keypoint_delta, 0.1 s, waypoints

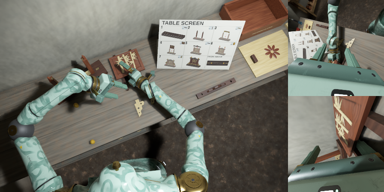R -110 1144 464, -70 28 66, 20 96 -19, 110. L -110 925 272, 71 70 0, -63 64 -44, 60. Base. Camera 1212, 0 96 26, 100 0 0

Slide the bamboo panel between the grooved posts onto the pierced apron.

R500500500505526495494475505 L500500500 B500500500
